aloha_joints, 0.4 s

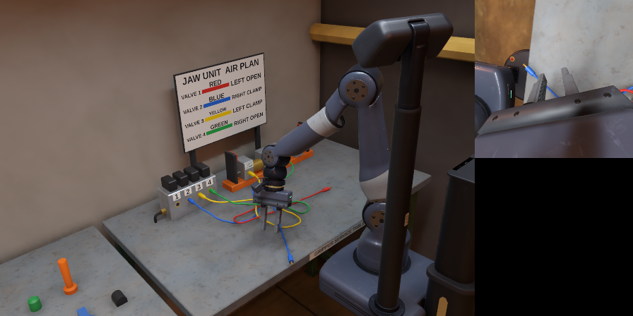R joints -24 19 111 25 54 -108, 325 203 92, -16 30 -94, 89 45 0, 32. Torso joints 480. Base. Camera -505 933 868, 72 -54 -43, -63 -78 -7
[-0.421, 0.328, 1.936, 0.435, 0.944, -1.882, 0.29, 0.480, 0.000, 0.000, 0.000]

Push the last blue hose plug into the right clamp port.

[-0.466, 0.293, 2.029, 0.409, 0.976, -2.131, 0.29, 0.480, 0.000, 0.000, 0.000]
